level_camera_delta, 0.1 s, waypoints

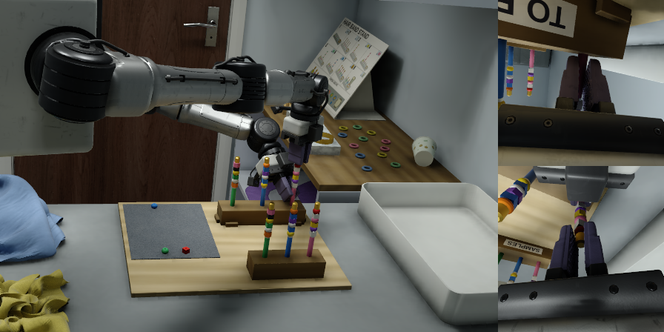R 192 650 1607, 0 100 0, 67 0 74, 11. L 186 753 1617, 44 59 -68, 84 0 55, 9. Base. Camera 831, 4 39 92, 99 -11 0

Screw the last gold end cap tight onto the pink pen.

R500500500500557500496 L500500500500500500491 B500500500
